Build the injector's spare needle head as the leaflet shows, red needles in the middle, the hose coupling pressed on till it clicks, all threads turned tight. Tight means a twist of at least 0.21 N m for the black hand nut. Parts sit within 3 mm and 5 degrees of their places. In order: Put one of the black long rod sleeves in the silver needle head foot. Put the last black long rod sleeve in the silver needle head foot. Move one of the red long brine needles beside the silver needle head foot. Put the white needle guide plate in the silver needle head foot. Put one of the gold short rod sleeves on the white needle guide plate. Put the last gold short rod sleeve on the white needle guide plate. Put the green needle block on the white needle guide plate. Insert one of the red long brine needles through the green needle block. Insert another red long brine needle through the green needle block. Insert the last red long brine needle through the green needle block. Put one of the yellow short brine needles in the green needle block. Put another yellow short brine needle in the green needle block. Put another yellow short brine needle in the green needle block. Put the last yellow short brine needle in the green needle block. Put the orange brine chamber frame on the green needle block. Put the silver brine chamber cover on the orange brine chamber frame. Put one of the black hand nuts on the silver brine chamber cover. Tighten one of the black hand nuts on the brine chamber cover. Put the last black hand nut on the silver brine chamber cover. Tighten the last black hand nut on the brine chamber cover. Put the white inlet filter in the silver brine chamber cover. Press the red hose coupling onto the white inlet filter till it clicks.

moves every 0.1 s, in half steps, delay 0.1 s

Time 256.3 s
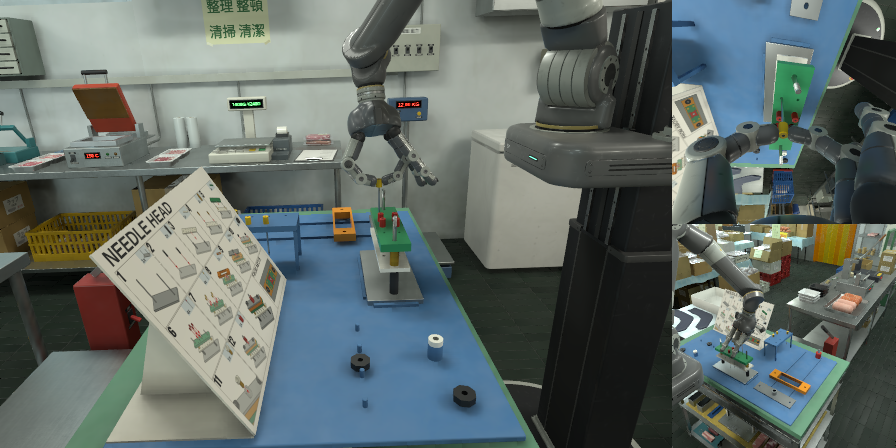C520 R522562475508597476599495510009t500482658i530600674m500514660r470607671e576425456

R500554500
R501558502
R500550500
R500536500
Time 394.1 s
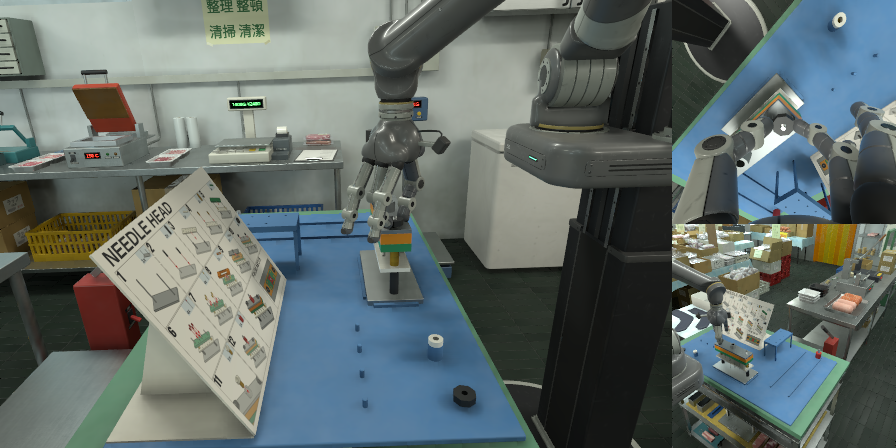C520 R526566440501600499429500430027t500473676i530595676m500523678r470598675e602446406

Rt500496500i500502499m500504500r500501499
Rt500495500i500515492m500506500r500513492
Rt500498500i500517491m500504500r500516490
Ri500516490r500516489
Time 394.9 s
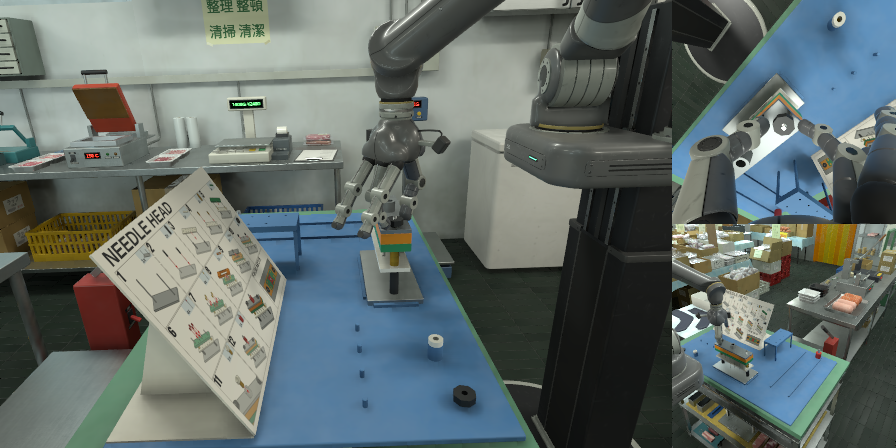C520 R526566440501600499428500430038t500468676i530620661m500530679r470621660e602446406

R500492500
R501484497500498500500i500501499r500501499
R503478486500490500500
R507476471500480500500
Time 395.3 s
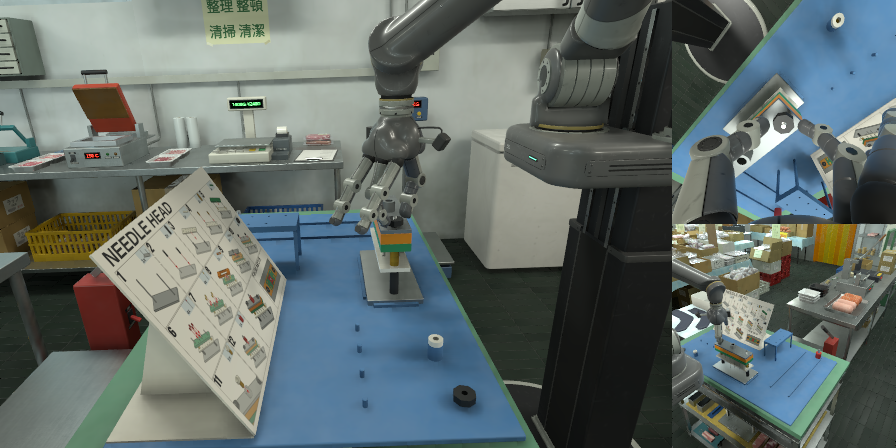C520 R526564440500600499429500430038t500468676i530624657m500530679r470624657e603445406

R512480449500466500500
R516486431500454500500r500501500
R519494417500444500500
R521498409500438500500
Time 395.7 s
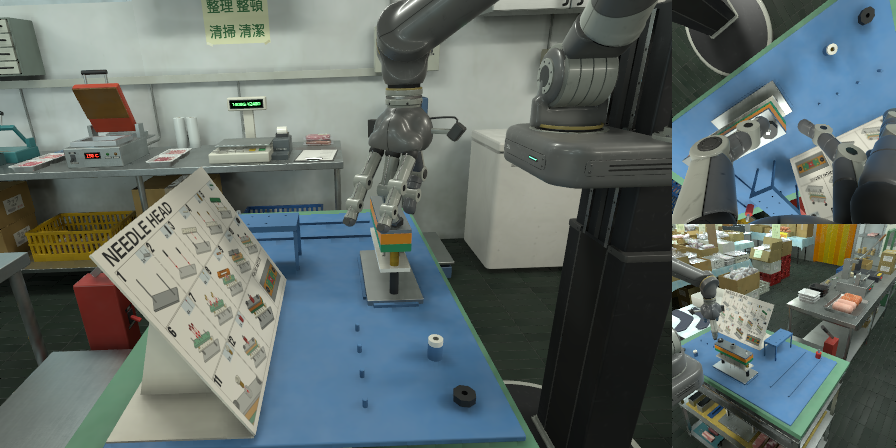C520 R528560429500600500448500415038t500468676i530624657m500530679r470625657e611443407

R521500406500436500500
R521500406500436500500
R521500406500436500500
R521502409500436500500
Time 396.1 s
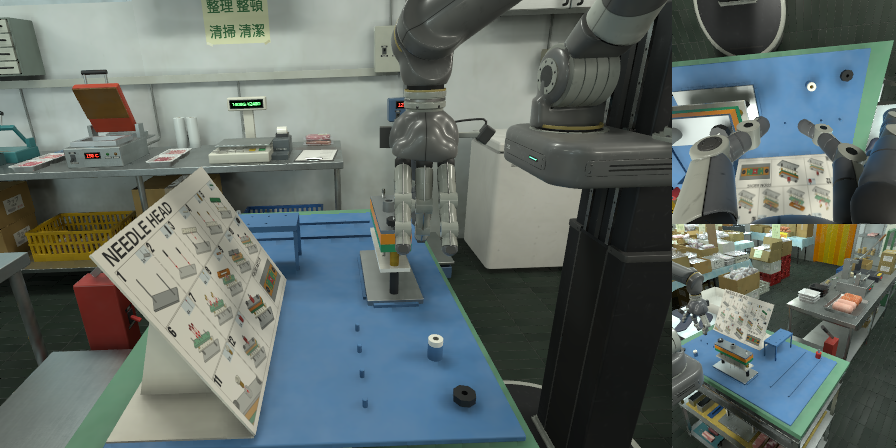C520 R533560409500600500494501400038t500468676i530625657m500530679r470625657e619442407

R520512415499436498500
R519524420499436498500
R515540430497436499500
R514554438498438501500e497532473
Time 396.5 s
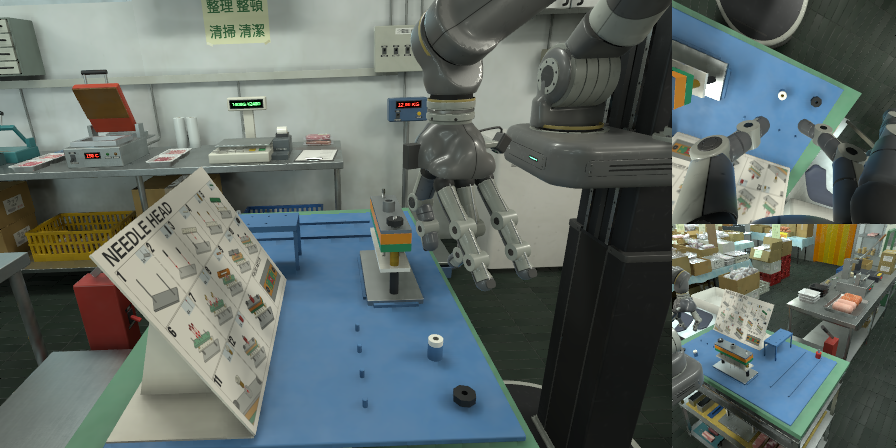C520 R537563390501600501543501410038t500468676i530625657m500530679r470625657e621445405

R512568446498438501500e493540468
R511578452497436499500
R510578457497438499500
R509574463498444501500
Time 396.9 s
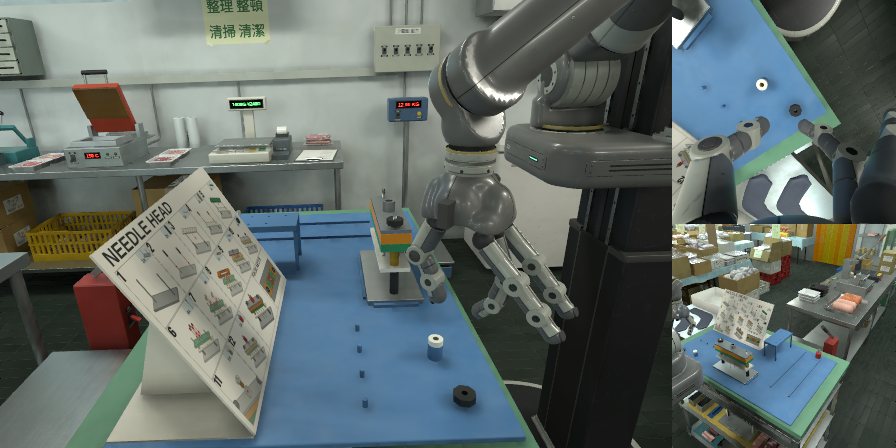C520 R540577377501600501581500441038t500468676i530625657m500530679r470625657e619453398

R508564468498454501500
R507550474498462501500
R502532484498474501500
R502518492498486501500
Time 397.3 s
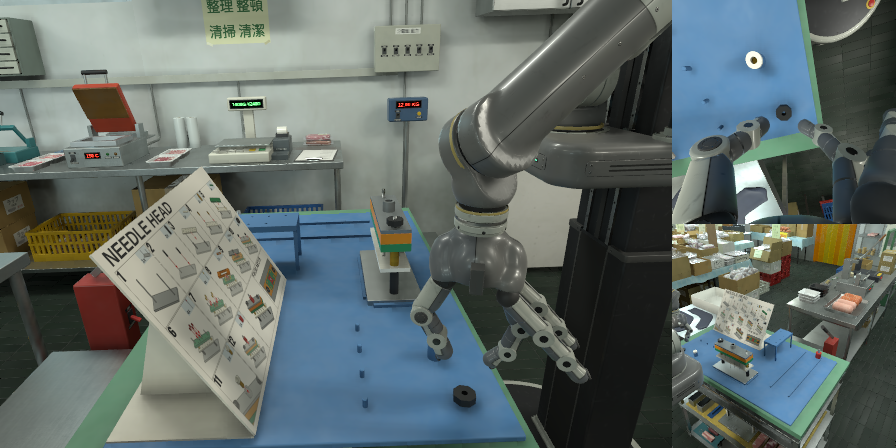C520 R542591370500600501597500474038t500468676i530625657m500530679r470625657e616461393

hold
hold
hold
hold
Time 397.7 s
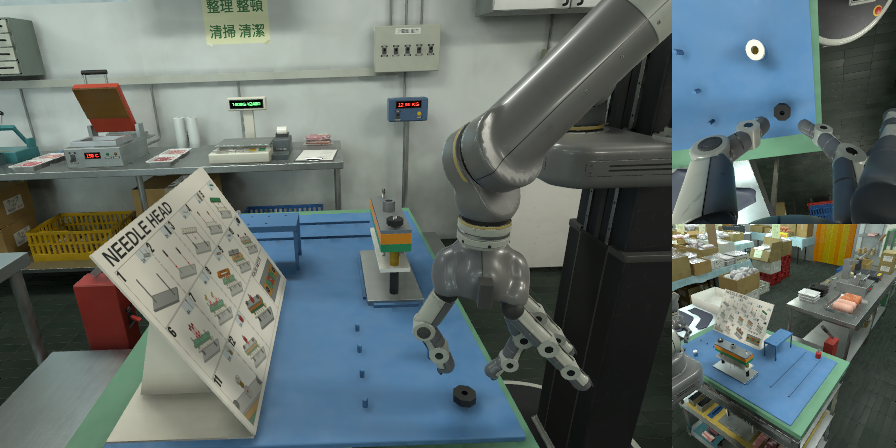C520 R542594369500600501598500481038t500468676i530625657m500530679r470625657e615463392

hold
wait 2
R498510501
R497520499499498498500
R497532499
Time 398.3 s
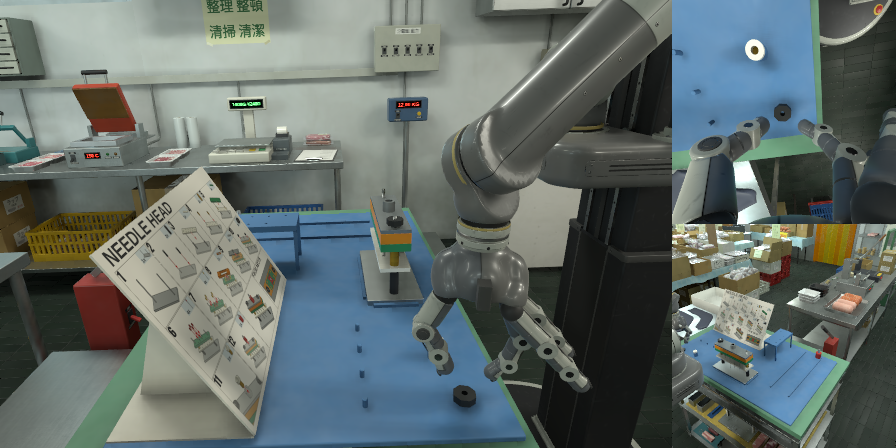C520 R542595369500600501598500480038t500468676i530625657m500530679r470625657e615463392

R498540501
R500540500
R500530500
R501522502
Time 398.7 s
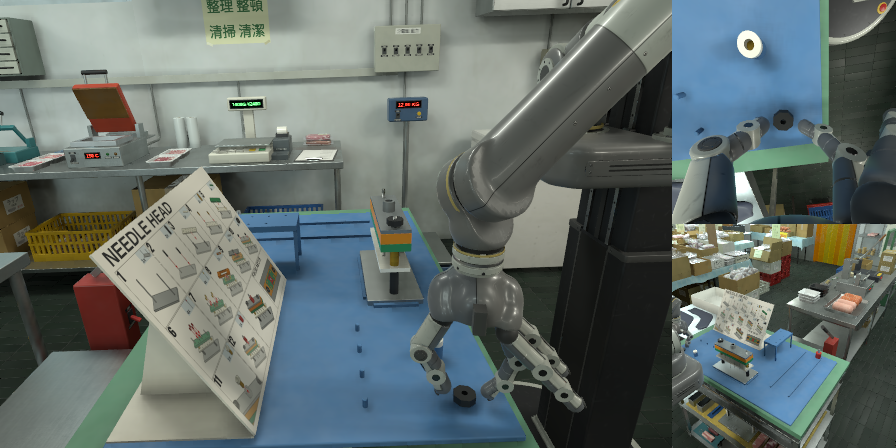C520 R542603368500600501598500481038t500468676i530625657m500530679r470625657e612468390

R498512501
R498506501
hold
hold
R500502500t500505500m500494500
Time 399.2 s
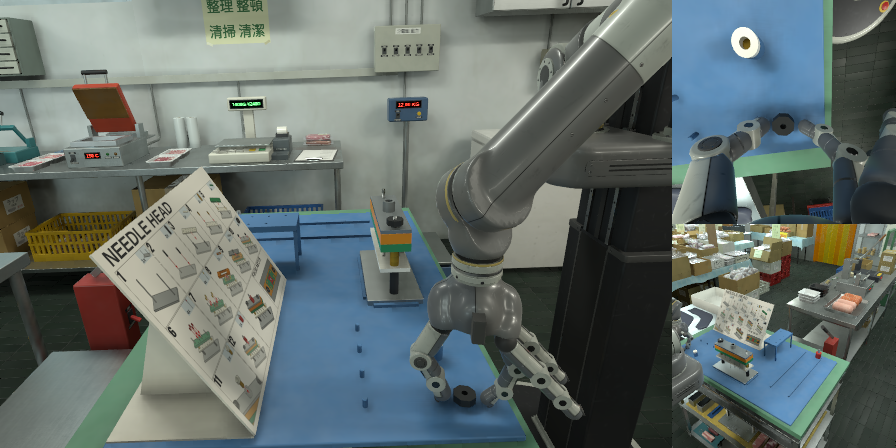C520 R542605368500600500598500481038t500468676i530625657m500530678r470625657e611470389

hold
Rt500505500
Rt500505500m500493499
Rt500505500m500493499
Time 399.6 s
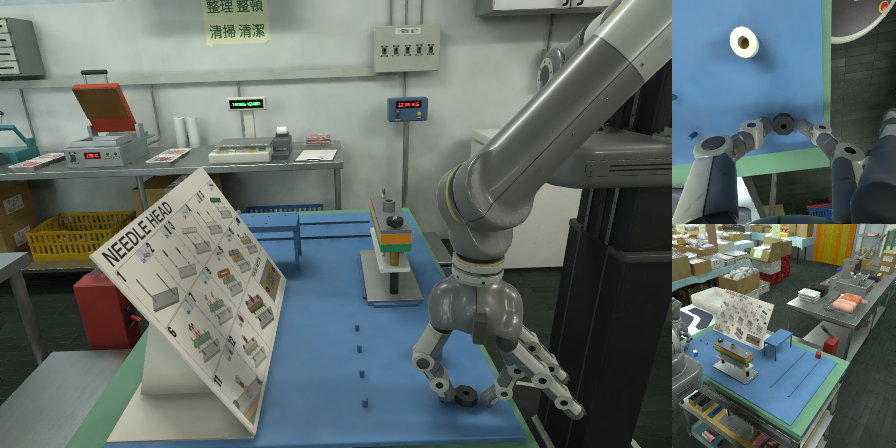C520 R542605368501600500598499481032t500473676i530625657m500528679r470625657e611470389

Rt500505500m500493499
Rt500501500m500497499
Rt500504498i500496503m500492497r500498502
Rt500507497i500493506m500488496r500493506
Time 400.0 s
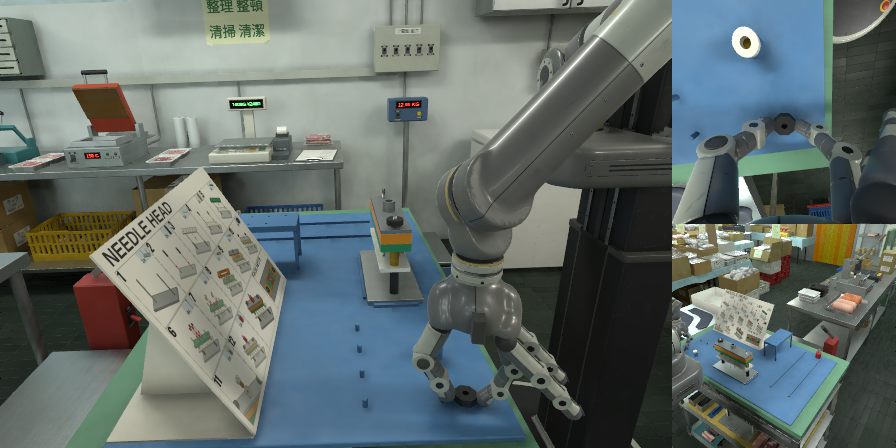C520 R542605368500600500598500481026t500475676i530624657m500524679r470625657e611470389

Rt500508497i500492506m500488496r500492507
Ri500492506r500492507
Ri500492506r500492506
Ri500492505r500492506
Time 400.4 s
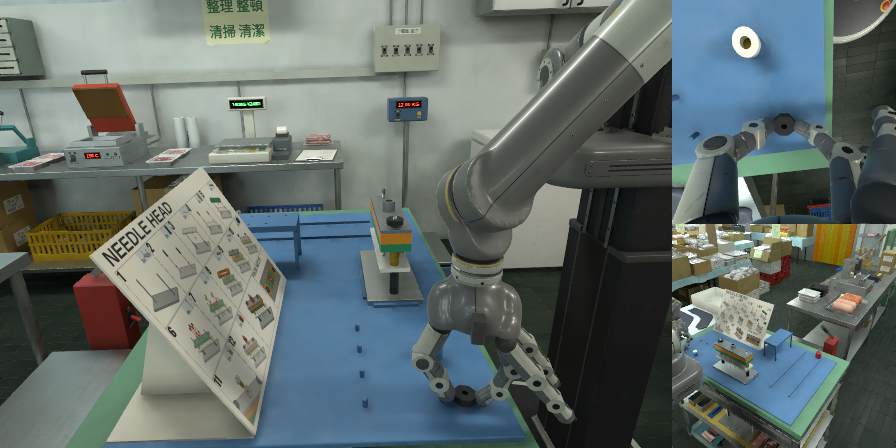C520 R541605368500600500598500481025t500475676i530615665m500523678r470616664e611470389

Ri500492505r500493505
Ri500492505r500494504
R501500502i500492505r500498501
R501496502i500492505r500498501
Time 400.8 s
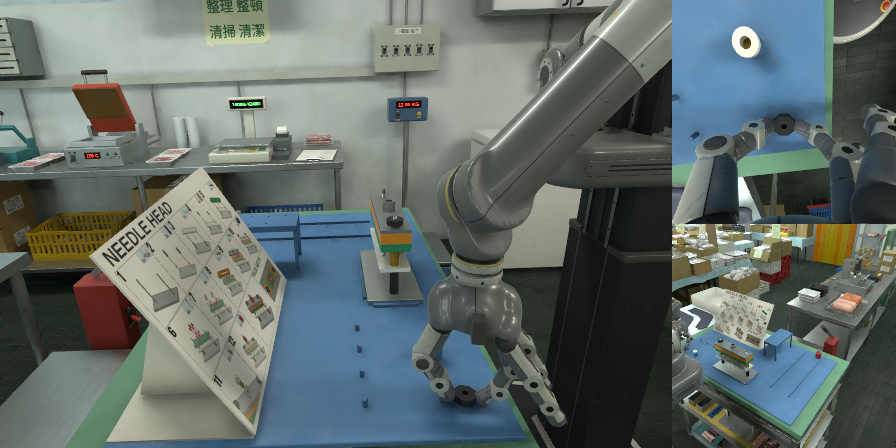C520 R541605368500600500598500481025t500475676i530605671m500523678r470607671e612470389

R501482502500498500500i500492504r500497501
R499460503500496500500r500496502
R498432508499486498500i500496502r500495503
R498406518499468498500r500494503e518438531
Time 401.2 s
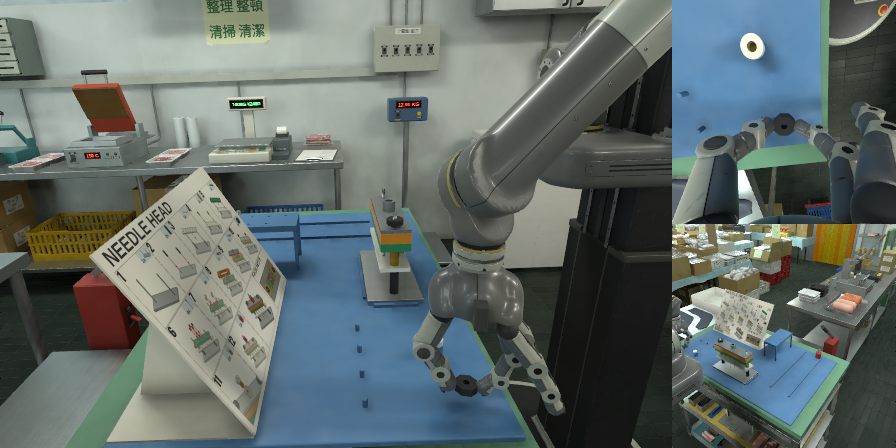C520 R542599369500600500599500484025t500475676i530596675m500523678r470604672e613467390

R496390527500456500500e523428542
R498382530500450500500
R497382536502446499500i500499500r500497501
R495388542502446499500
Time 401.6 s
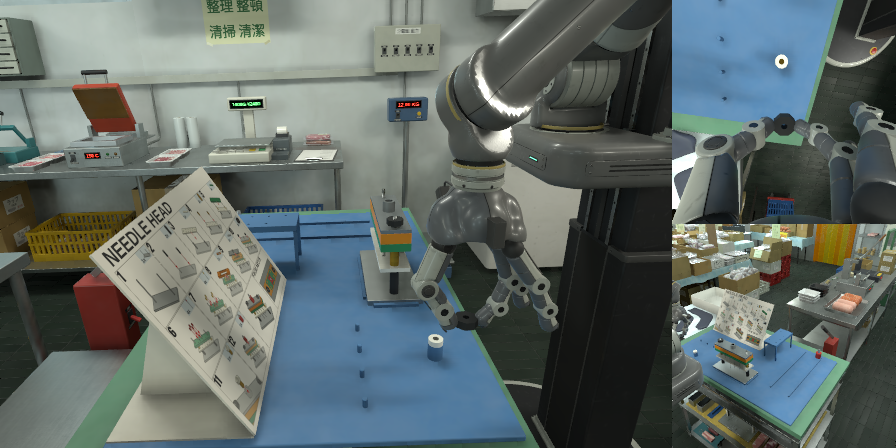C520 R541575375500600499598500518025t500475676i530595676m500523678r470598675e617451400

R493404550502446499500r500497501
R492424568503446501500
R490448586501444502500
R489470602500444500500
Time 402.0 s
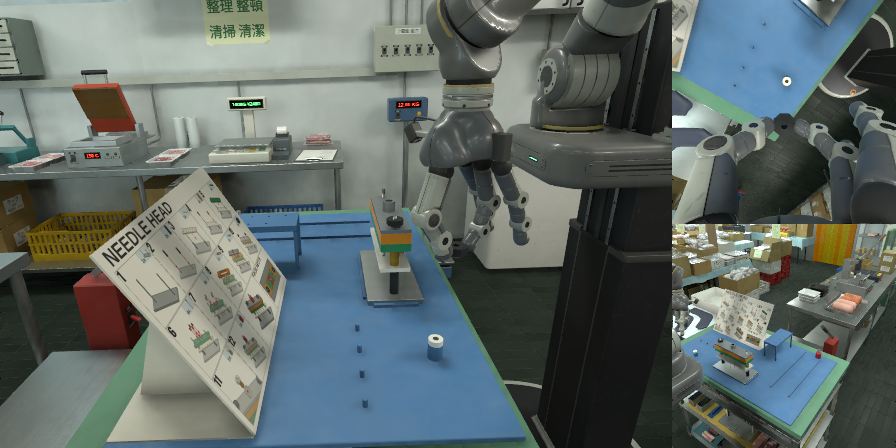C520 R540556387500600500582500557025t500475675i530594676m500523678r470595676e618435414

R486486615502446499500
R486494623502446499500
R486498623502448499500e476466557
R487500624503446501500
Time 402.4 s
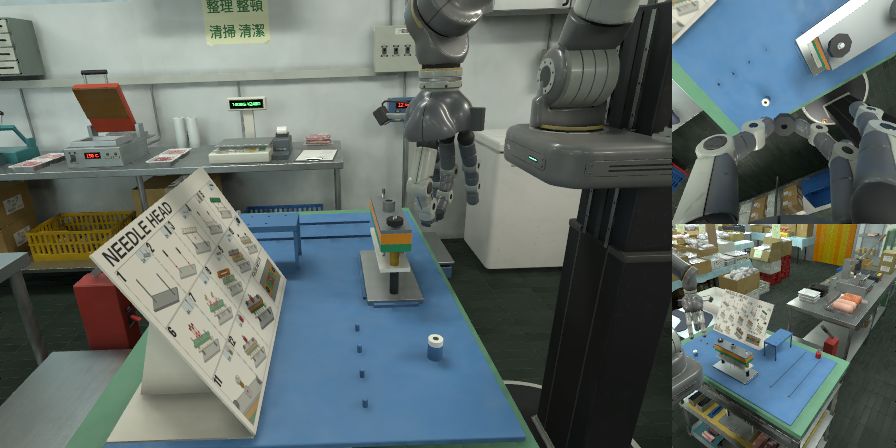C520 R537553413501600499552500586025t500475675i530594676m500523678r470595676e614425430

R487500624503446501500
R487500624500446500500
R485500625500446500500
R485500625503446501500
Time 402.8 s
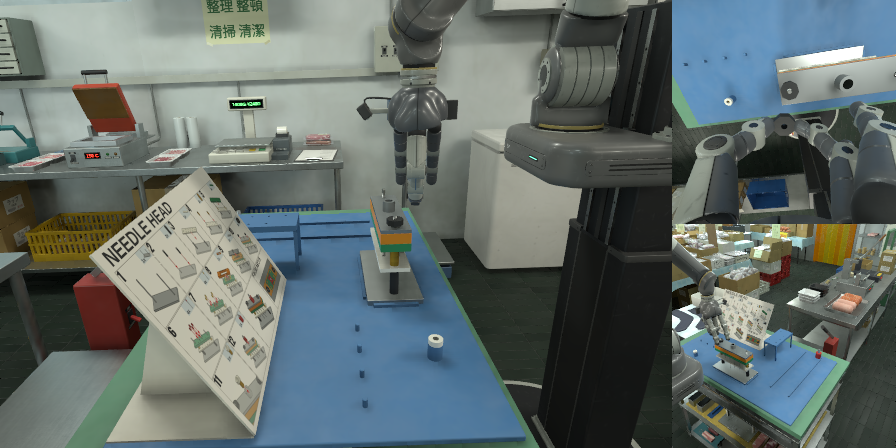C520 R534553440501600499512501599025t500475675i530594676m500523678r470595676e607418444

R487502624503446501500
R487504624501446502500
R486506620501450502500
R486510608503454501500
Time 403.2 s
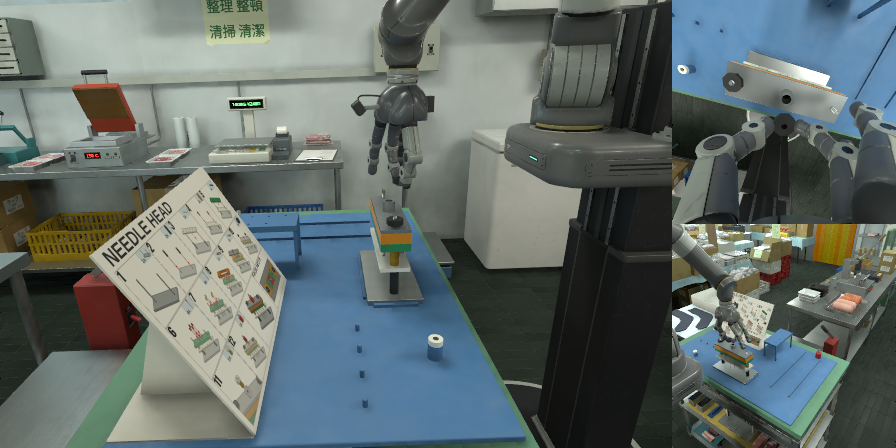C520 R531554468500600499471501596025t500475675i530594676m500523678r470595676e602415457

R488514590503460501500
R492518570503468501500
R494516552503476501500
R495510532503484501500
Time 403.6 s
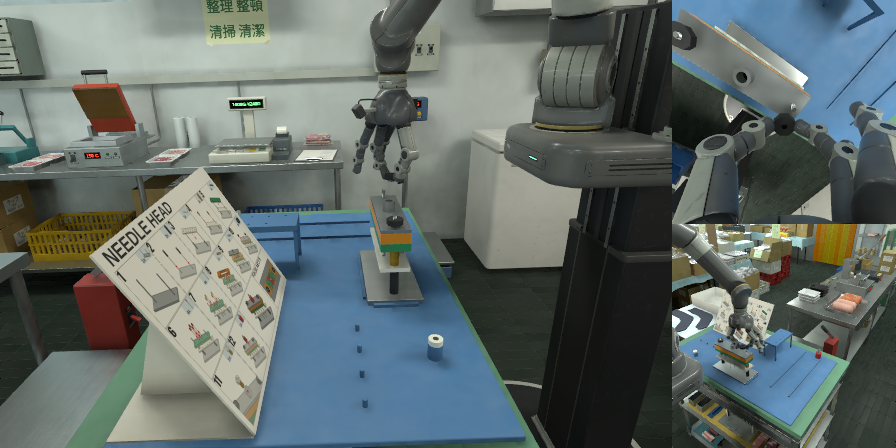C520 R529557486500600500446500584025t500475675i530594676m500523678r470595676e594417460

R497506517
R499502506501498502500
hold
hold
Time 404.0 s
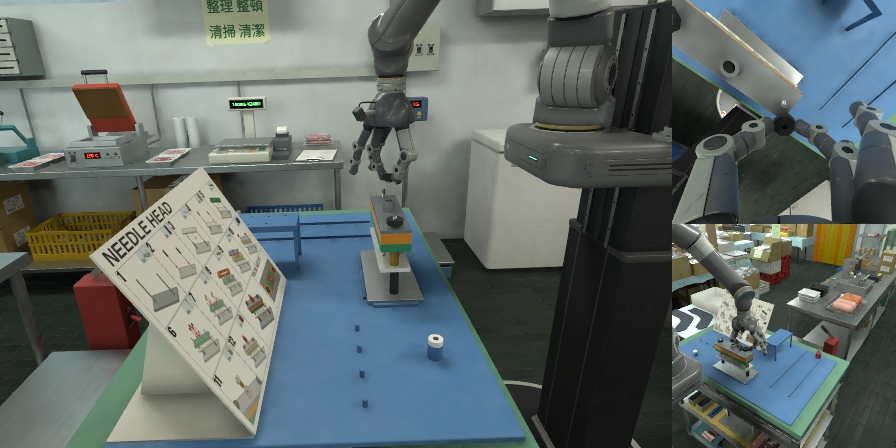C520 R529558489500600500441499581025t500475675i530594676m500523678r470595676e591418461

hold
hold
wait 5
R495502496
R489504491498500501500
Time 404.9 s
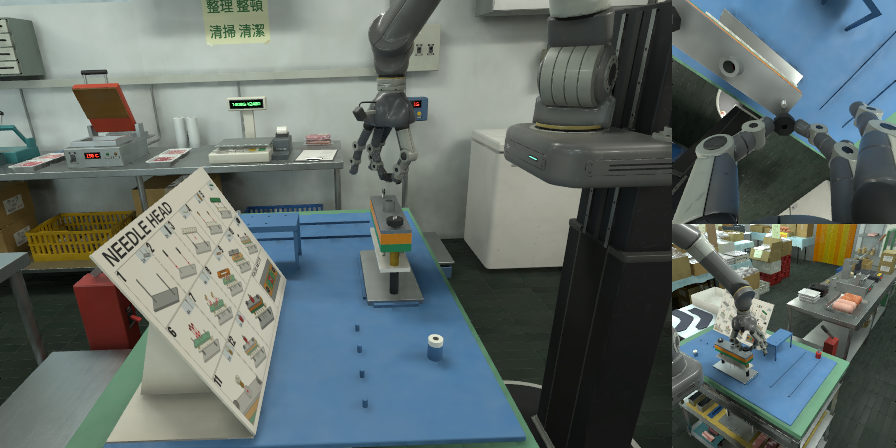C520 R529558489500600501441499581025t500475675i530594676m500523678r470595676e591417461

R485506488
R485510488499500503500
R489510491
R495506496
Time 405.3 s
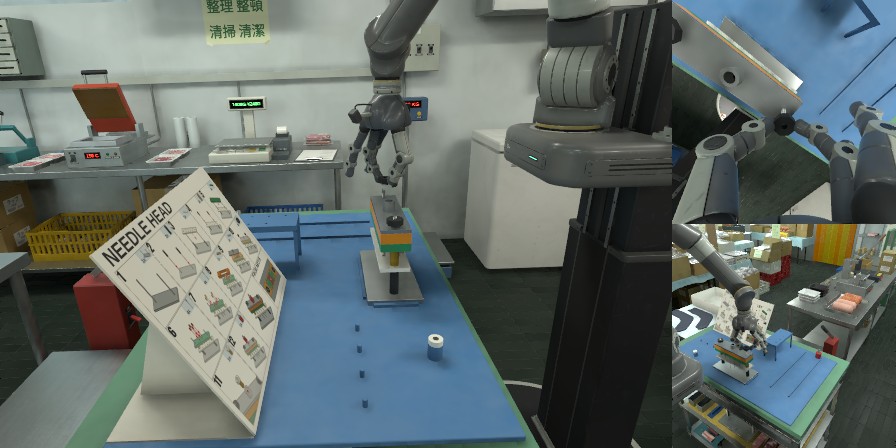C520 R526560487499600500441499581025t500475675i530594676m500523678r470595676e589419459

hold
hold
hold
hold
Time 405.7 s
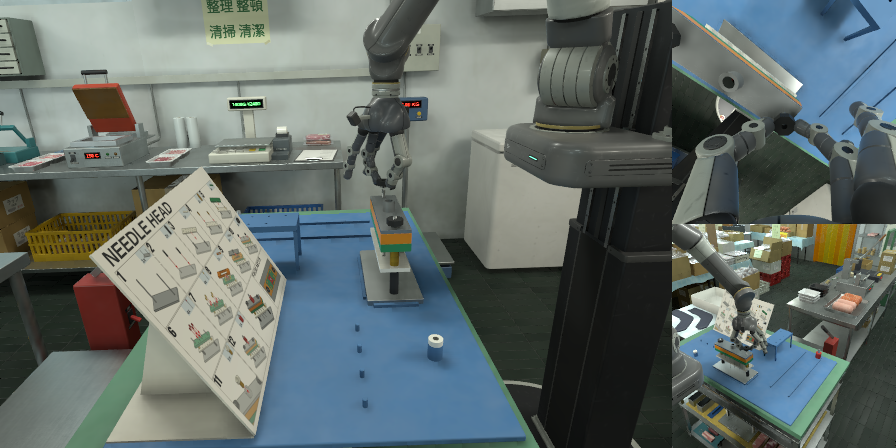C520 R525560486498600500441499581025t500475675i530594676m500523678r470595676e588419459

R500502500
hold
R500504500
R500508500
R500510500
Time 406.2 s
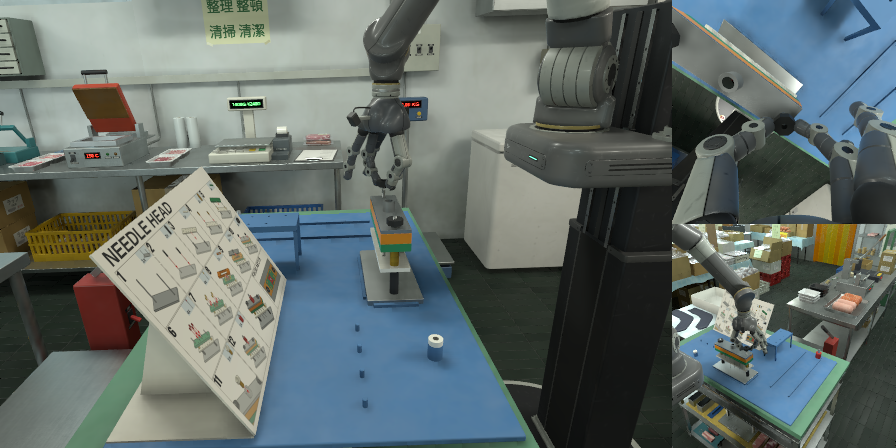C520 R525561486498600500441499581025t500475675i530594676m500523678r470595676e587419458

R500510500
R500508500
R500508500
R500510500
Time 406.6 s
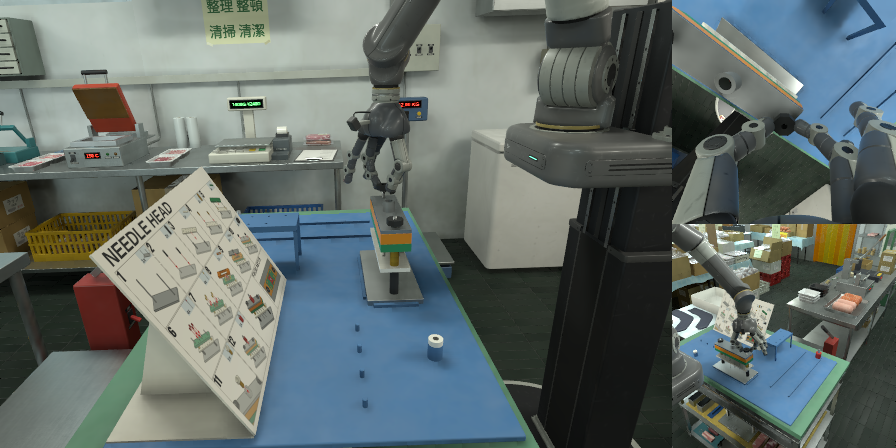C520 R525563486498600500441499581025t500475675i530594676m500523678r470595676e585420458

R500510500
R500508500e493506490
R500506500
hold
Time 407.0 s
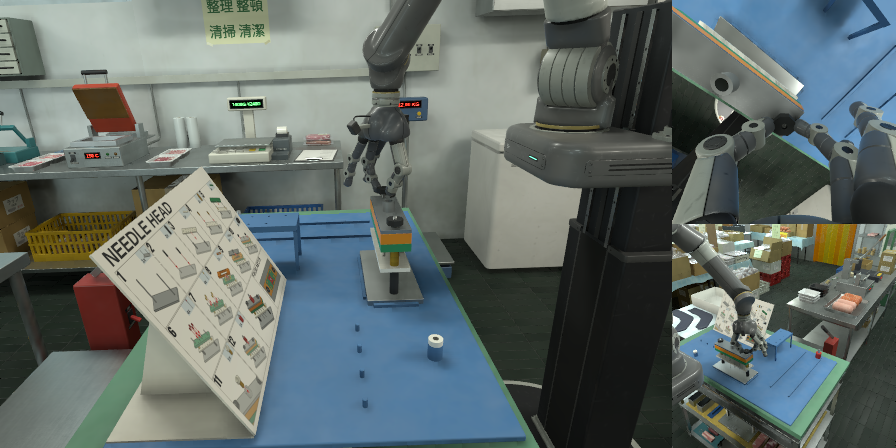C520 R525565486498600500441499581025t500475676i530594676m500523678r470595676e584421457

R500502500
hold
hold
R498498501499528498500
R497496502499558496500t500509497m500487496
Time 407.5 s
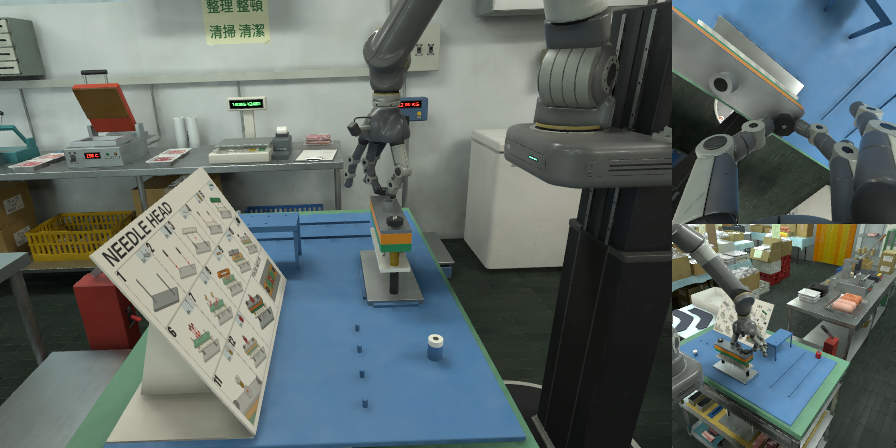C520 R525566486498600500441499581025t500475675i530594676m500523678r470595676e583421456

R497498502501580497500
R498498501500596500500m500488496
R499498503500604500500
R499498503500606500500
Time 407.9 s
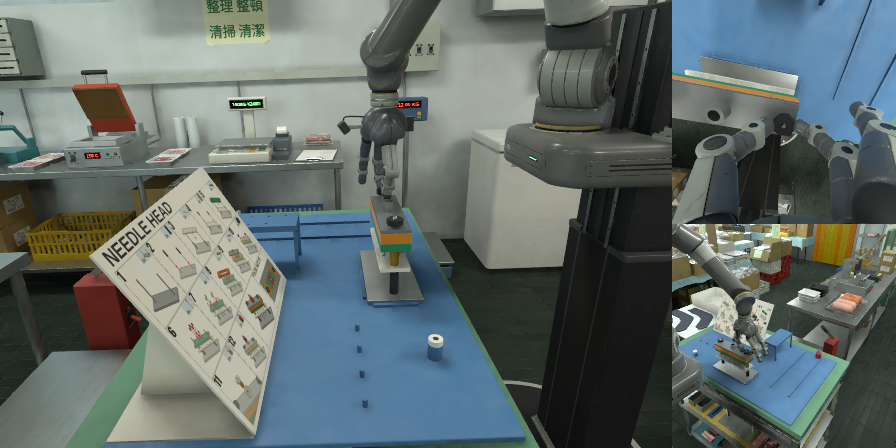C520 R525565486500600500494500600025t500475676i530594676m500523678r470595676e582424451

R498498501500604500500
R499498503500604500500e493522454
R499498503500606500500
R501498502500606500500
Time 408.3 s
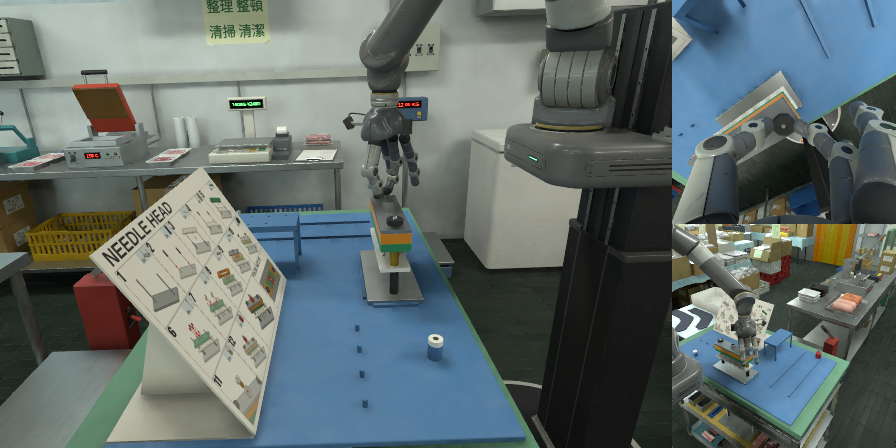C520 R525566486500600500568500574025t500475676i530594676m500522678r470595676e580428442

R501498502500604500500
R501498502500604500500
R501498502500602500500
R501498502500600500500
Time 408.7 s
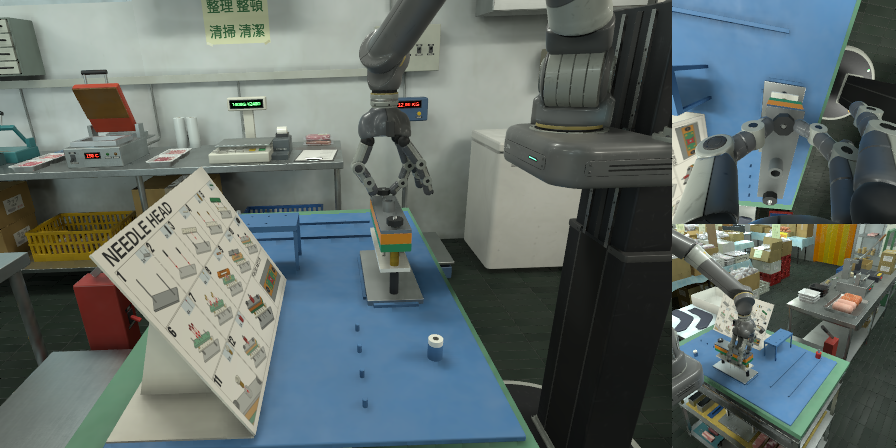C520 R525566486500600500600500502025t500475676i530594676m500522678r470595676e579432434

R501498502500598500500
R500498500500596500500
R502498499500564500500
R503498501500524500500
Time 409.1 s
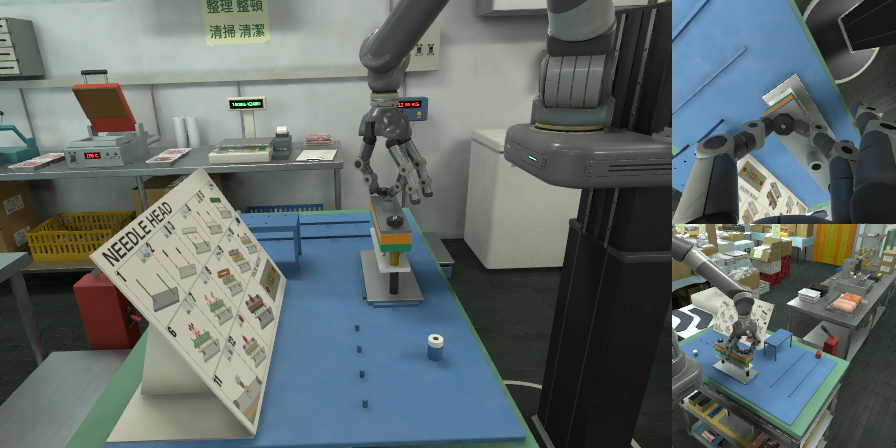C520 R525566486500600500574500433025t500475676i530594676m500522678r470595676e578437427

hold
hold
R500500500500500500500
hold
hold
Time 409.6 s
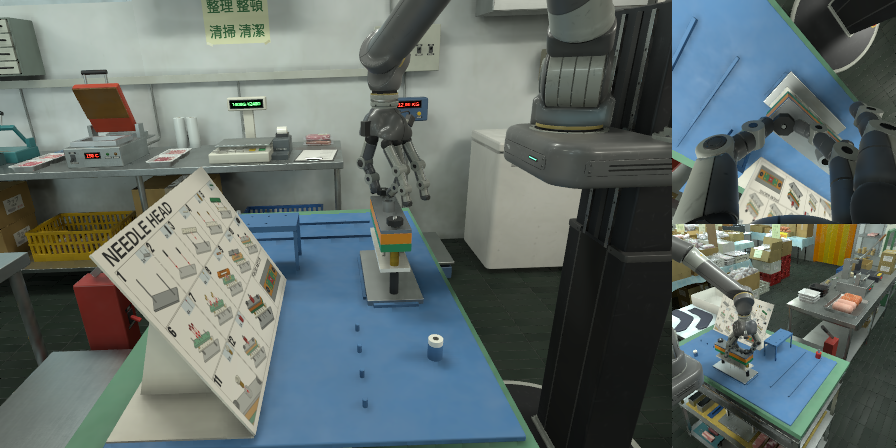C520 R525566486499600500566500425025t500475676i530594676m500522678r470595676e578438426

hold
Rt500507498m500492498
Rt500502499m500498499
R500498500499498498500t500499500m500501500
Rt500498500m500502500
Rt500497500m500503500
Rt500497500m500503500
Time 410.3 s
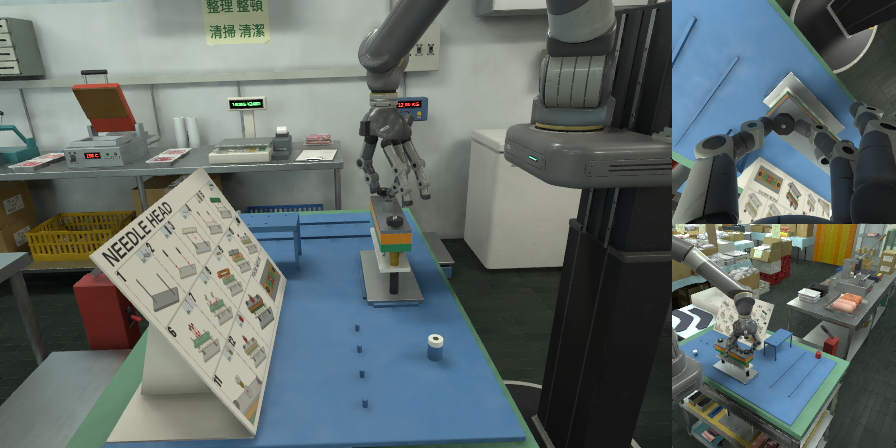C520 R525566486500600499567499426028t500473676i530594676m500524678r470595676e577438427

hold
Ri500514493m500502500r500514493
R500500500502498499500i500517491r500517491
R500500500502490499500i500517490r500517490
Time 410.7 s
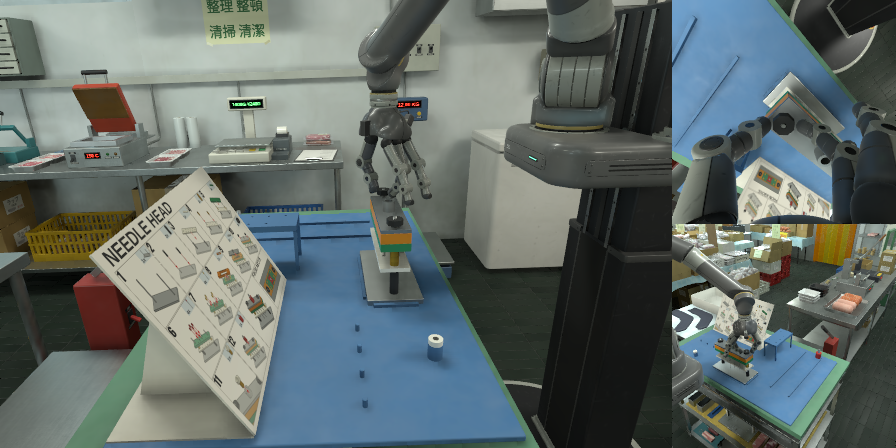C520 R525565486500600500567499426034t500470676i530602673m500527678r470602673e577438427

R500500500500478500500i500516489r500516489
R501500502498458501500i500514490r500513490
R501500502500440500500r500509493
R501498502501420502500i500504496
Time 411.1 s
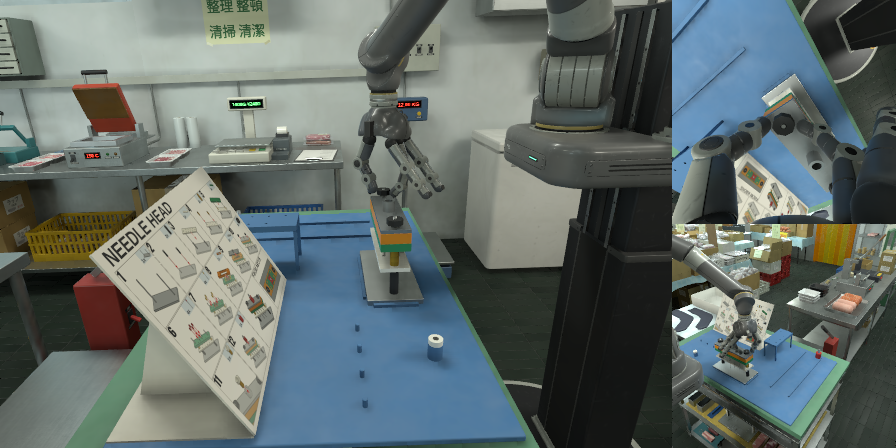C520 R525565486500600500583499444035t500470676i530622660m500528678r470621660e578437428

R500498500500404500500i500502498r500504496
R501500502500400500500i500504496r500503497
R501500502500398500500r500503497
R500500500500398500500r500504496
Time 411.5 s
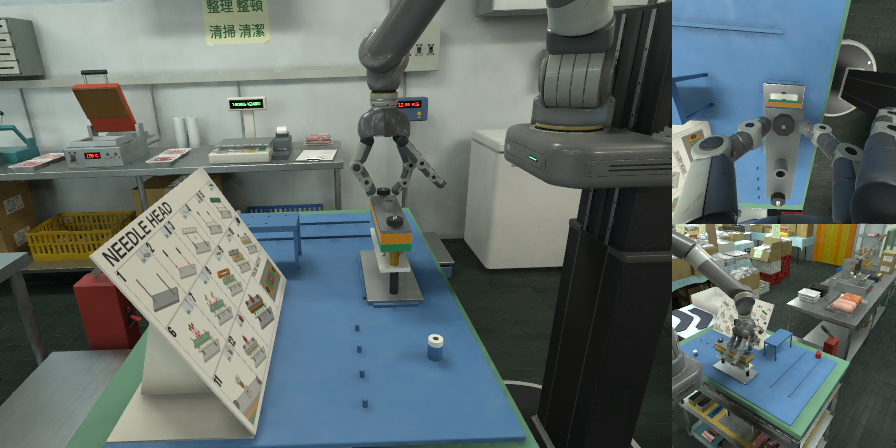C520 R525565486500600500599500513035t500470676i530621660m500528678r470622660e579432434

R500500500500396500500
R498500501500394500500
R499498503500394500500e507482536
R501498502498394501500
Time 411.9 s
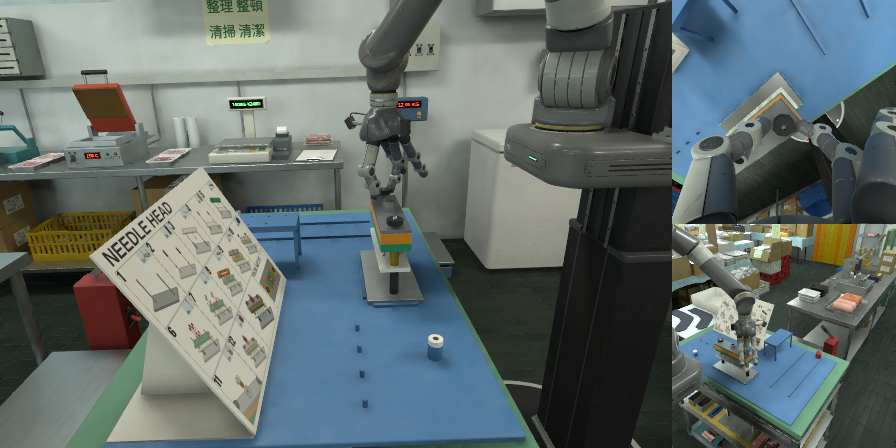C520 R525565486500600500559500581035t500470676i530622660m500528678r470622660e580427443

R500500500498390501500
R500500500500390500500
R498500501500390500500
R499500498500388500500
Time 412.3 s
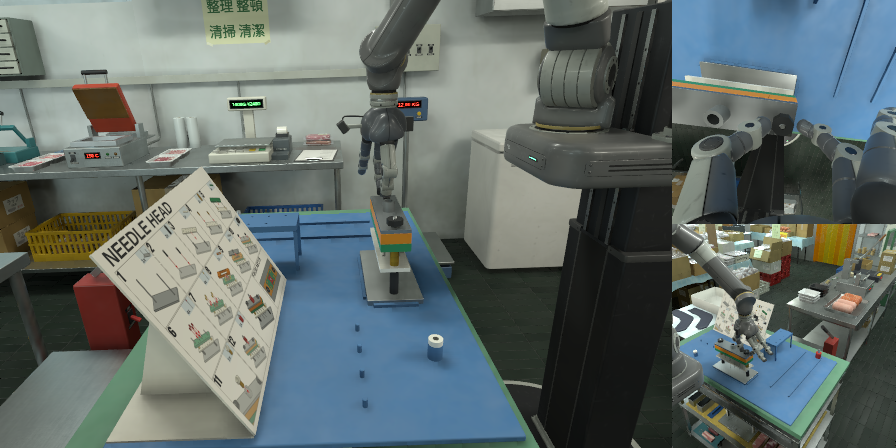C520 R525565487500600500479500598035t500470676i530622660m500528678r470622660e582424452

R499500498500388500500e504490528
R500498500500416500500
R500498500500462500500
R500500500500492500500
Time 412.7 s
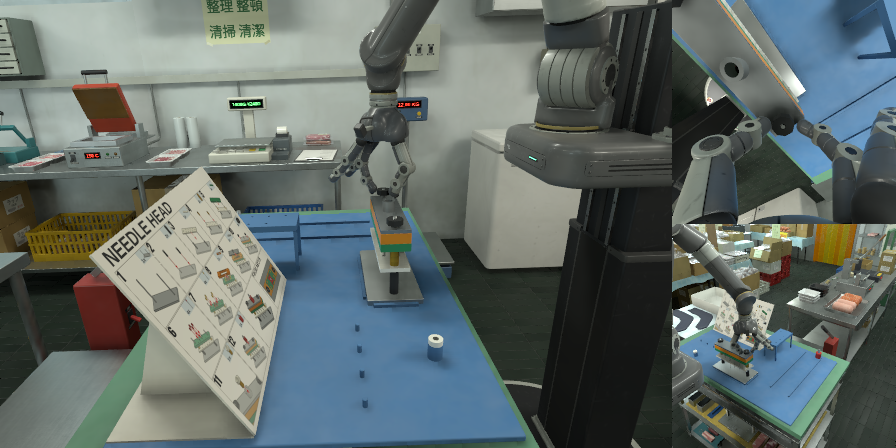C520 R524565486500600500421500561035t500470676i530622660m500528678r470622660e583421458

hold
hold
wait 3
R500502500
hold
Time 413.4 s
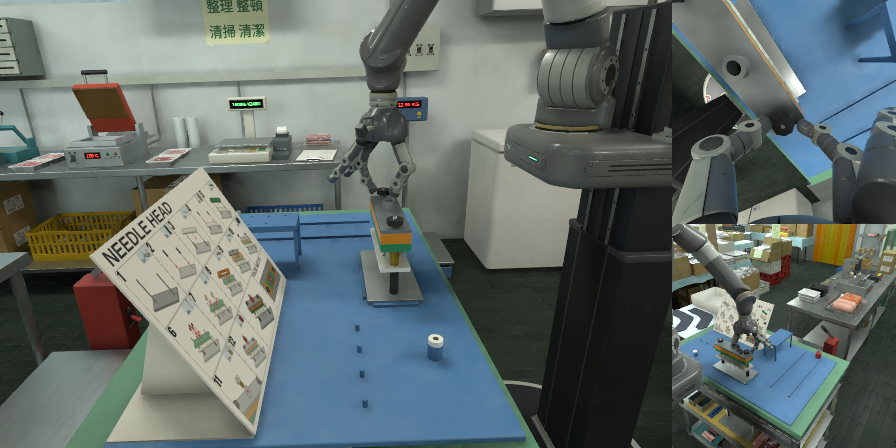C520 R524565486500600500420500560035t500470676i530622660m500528678r470622660e583421458

hold
hold
R501498502t500505500i500503497m500495500r500503497
R499496503
R500498500500508500500t500505500m500495500
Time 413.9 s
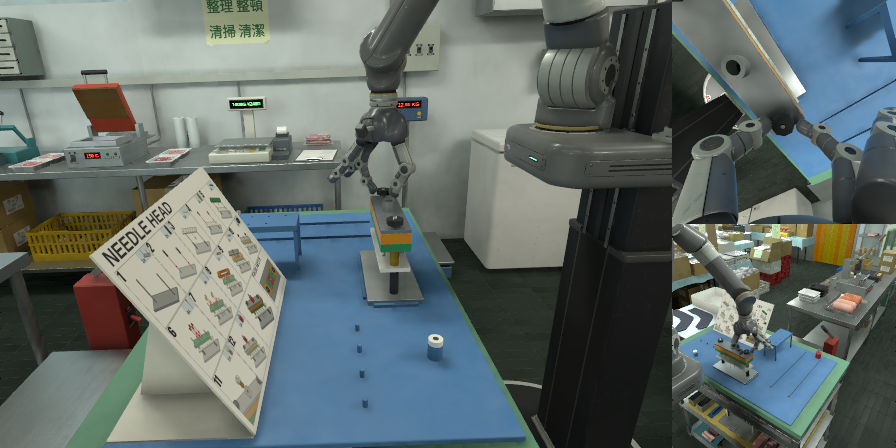C520 R525565487500600500420500560031t500472676i530621660m500526678r470622660e582421459

R500498500500520500500t500499500m500495500
R498500501500540500500m500499500
R498500501500560500500t500505498i500503497m500495498r500503497
R500500500500582500500t500509497i500500499m500491496r500499500
